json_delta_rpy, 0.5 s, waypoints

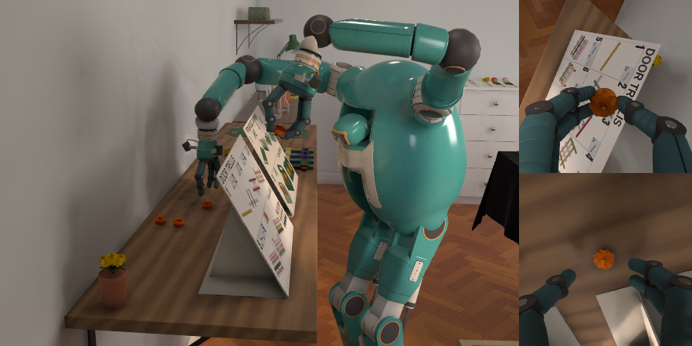R 560 -139 73, 1 -1 -100, -70 -71 0, 63, tips 0 -45 146, 12 35 147, -12 37 147. L 555 329 334, 45 7 -89, 89 -8 44, 21, tips 0 20 145, 12 -19 146, -12 -19 146. Base. Camera 1118 1451 582, -40 -88 -27, -91 42 1

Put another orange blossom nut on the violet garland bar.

{"right": {"position": {"x": 0.1, "y": 0.1, "z": -9.3}, "rotation": {"roll": 0.0, "pitch": 0.1, "yaw": 0.0}, "grip": 0.38, "thumb": {"thumb_x": 0.0, "thumb_y": 8.7, "thumb_z": -0.2}, "index": {"index_x": 0.0, "index_y": -3.5, "index_z": 0.0}, "middle": {"middle_x": 0.0, "middle_y": -4.9, "middle_z": -0.2}}, "left": {"position": {"x": 0.2, "y": 0.0, "z": -0.3}, "rotation": {"roll": 0.0, "pitch": 0.2, "yaw": 0.0}, "grip": 0.05, "thumb": {"thumb_x": 0.0, "thumb_y": -10.1, "thumb_z": -3.2}, "index": {"index_x": 0.0, "index_y": 7.8, "index_z": -2.7}, "middle": {"middle_x": 0.0, "middle_y": 7.0, "middle_z": -1.7}}, "base": {"forward": -0.1, "left": 0.0, "turn_left": 0.0}}
